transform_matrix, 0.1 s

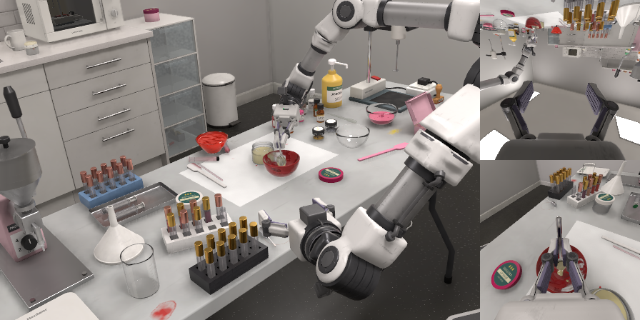R 547 -500 111, 45 79 -41, 87 -50 0, 6. L 687 52 238, 8 -99 -14, 100 8 1, 91. Camera 894 771 717, -16 -88 -45, -97 21 -8
right matrix: 0.205 0.867 0.455 0.547 0.354 -0.498 0.791 -0.500 0.913 -0.001 -0.409 0.111; gripper: 0.006
left matrix: -0.006 0.997 0.082 0.687 0.141 0.082 -0.987 0.052 -0.990 0.005 -0.141 0.238; gripper: 0.091

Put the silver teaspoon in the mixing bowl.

right matrix: 0.204 0.867 0.455 0.547 0.355 -0.499 0.791 -0.500 0.912 0.000 -0.409 0.109; gripper: 0.000
left matrix: -0.006 0.997 0.082 0.687 0.140 0.082 -0.987 0.052 -0.990 0.005 -0.140 0.238
